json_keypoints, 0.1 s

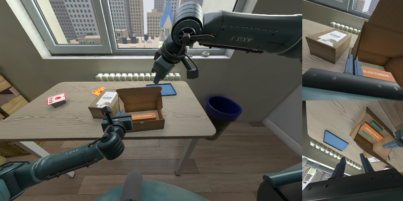R 488 -102 271, 56 12 -82, -64 69 -33, 43. L 488 81 99, 96 -1 -26, 0 -100 2, 2. Base. Head -8 38. Camera 115 -12 447, 78 -11 -61, -14 -99 0
{"right": {"points": [420.9, -116.3, 369.5, 507.9, -124.2, 281.4, 467.6, -80.5, 260.2]}, "left": {"points": [372.4, 82.2, 130.8, 488.1, 69.7, 99.6, 488.2, 92.1, 99.1]}, "base": [0.0, 0.0, 0.000], "head": [-0.142, 0.659]}

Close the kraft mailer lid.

{"right": {"points": [431.5, -85.6, 365.2, 515.0, -90.5, 273.6, 468.4, -54.4, 250.9]}, "left": {"points": [372.4, 82.8, 130.6, 488.0, 70.8, 99.2, 488.1, 91.0, 98.5]}, "base": [0.2, 0.0, 0.000]}
